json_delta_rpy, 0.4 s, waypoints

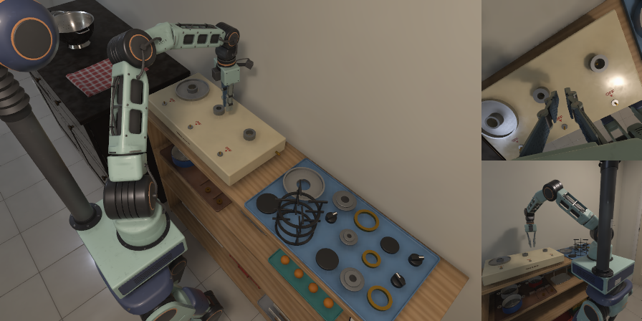R 544 247 169, 0 0 -100, -26 -97 0, 18. Base. Camera -72 -527 980, 43 49 -76, 75 -66 1

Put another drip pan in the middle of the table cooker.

{"arm": {"position": {"x": 14.5, "y": -143.6, "z": -13.4}, "rotation": {"roll": -0.5, "pitch": 0.1, "yaw": 6.7}}, "base": {"forward": 0.0, "left": -0.2, "turn_left": 0.0}}
